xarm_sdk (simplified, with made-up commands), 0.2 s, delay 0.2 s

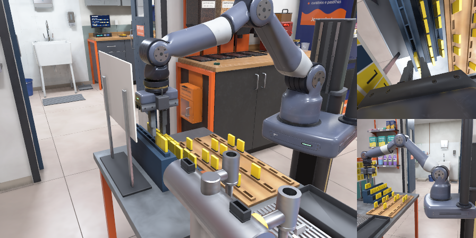R 642 -165 966, 0 -1 -100, -97 26 0, 20. Base. Camera 1112 414 1281, -65 -68 -35, -72 69 -1
arm.set_servo_cartesian([641.8, -164.7, 965.7, -179.9, -0.6, -104.8])
arm.set_gripper_position(153)
base.move(0.0, 0.0, 0.0)

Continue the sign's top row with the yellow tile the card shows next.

arm.set_servo_cartesian([589.8, -148.8, 974.6, -180.0, -0.7, -104.9])
base.move(0.1, -0.1, 0.0)
